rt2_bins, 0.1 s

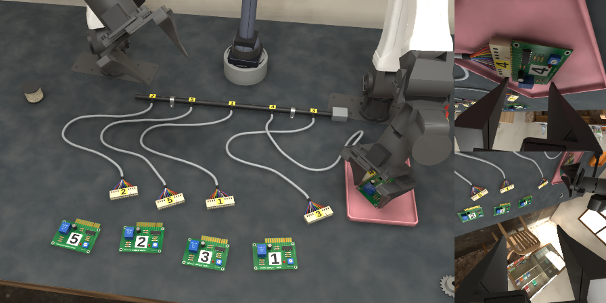R 280 -78 246, 28 66 -70, -53 71 46, 75. L 286 303 18, 38 -33 -86, 66 75 0, 60. Camera 842 171 789, -60 -15 -79, -24 97 -1

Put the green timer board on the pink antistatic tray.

0 128 128 128 128 128 128 0 126 128 134 128 129 129 52
